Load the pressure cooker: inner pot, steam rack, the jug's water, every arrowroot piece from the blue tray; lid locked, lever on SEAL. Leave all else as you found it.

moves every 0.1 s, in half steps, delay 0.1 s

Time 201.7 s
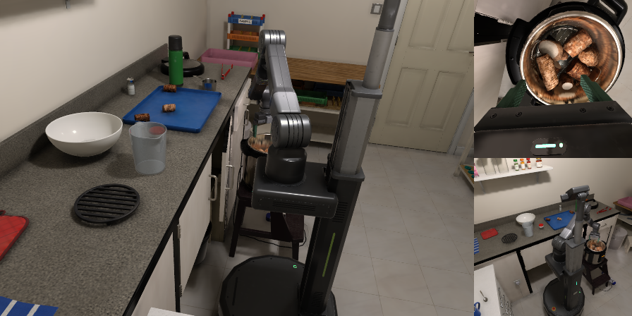C530 R552707679500600500589500545100e544575621

R500492502
hold
hold
hold
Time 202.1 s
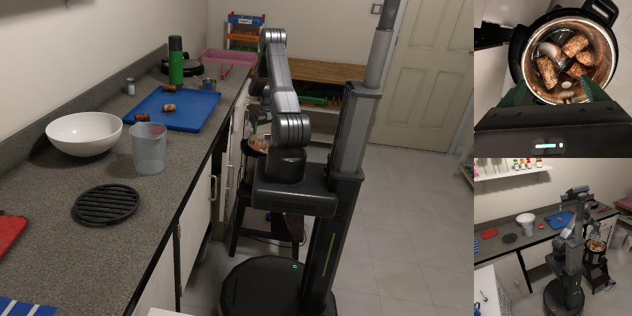C530 R552705679500600500590500545100e545574621

hold
R498500498
hold
hold
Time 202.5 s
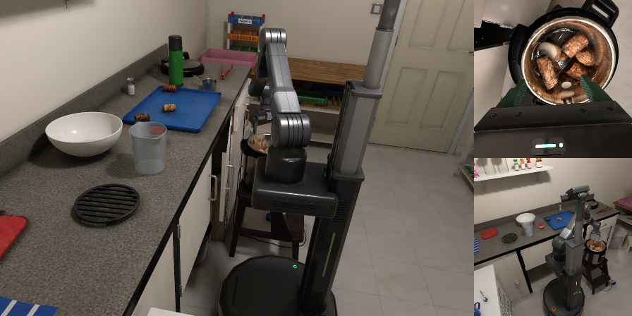C530 R551705679500600500590500545100e544575621

hold
R516480498
R534458498
R552436498
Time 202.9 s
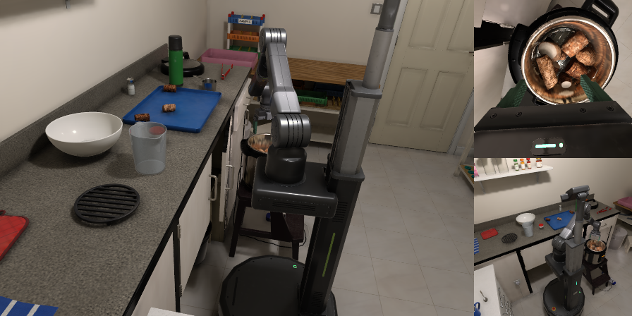C530 R554702679500600500590500545100e547571619

R564424498
R570420498
R564426498
R548442498
